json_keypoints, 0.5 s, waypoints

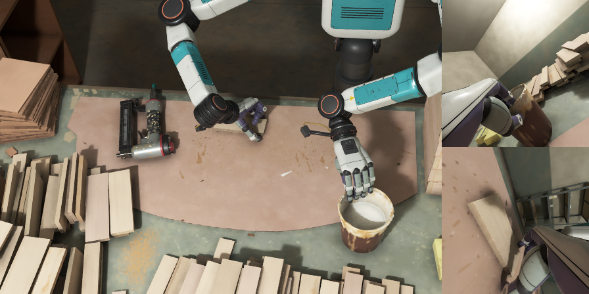R 314 -270 15, 5 59 -81, -100 6 -1, 45, tips 11 4 122, 14 91 122, 6 36 87, -9 31 78, -18 32 70. L 593 -5 112, 47 17 -87, -81 -30 -50, 3, tips 15 -40 121, 21 -61 122, 4 -54 122, -13 -56 119, -28 -67 107. Camera 1421 -68 1323, -61 -18 -78, -17 98 -10
{"right": {"points": [307.6, -340.4, 111.5, 345.8, -271.9, 15.1, 281.3, -267.8, 14.1], "thumb": [11.2, 3.8, 121.5], "index": [14.2, 90.8, 121.8], "middle": [6.2, 36.1, 86.9], "ring": [-8.7, 30.9, 78.1], "little": [-18.4, 32.2, 70.3]}, "left": {"points": [536.5, -25.4, 215.6, 583.6, -8.5, 106.0, 602.1, -1.8, 117.3], "thumb": [15.3, -39.7, 121.2], "index": [21.3, -61.2, 122.4], "middle": [3.8, -53.7, 122.5], "ring": [-12.9, -55.6, 119.5], "little": [-27.7, -66.7, 107.4]}}

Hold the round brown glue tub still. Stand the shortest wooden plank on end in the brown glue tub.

{"right": {"points": [308.0, -338.8, 108.0, 343.2, -270.2, 11.1, 282.0, -266.6, 10.8], "thumb": [15.1, 5.9, 122.1], "index": [14.9, 84.4, 123.0], "middle": [6.2, 36.1, 86.1], "ring": [-8.8, 31.6, 77.8], "little": [-18.1, 32.5, 70.5]}, "left": {"points": [536.3, -26.0, 215.6, 584.7, -8.5, 106.7, 601.0, -2.5, 116.8], "thumb": [16.1, -49.3, 117.2], "index": [21.1, -55.6, 121.1], "middle": [3.9, -49.8, 121.7], "ring": [-12.6, -53.9, 118.7], "little": [-27.9, -66.7, 107.3]}}
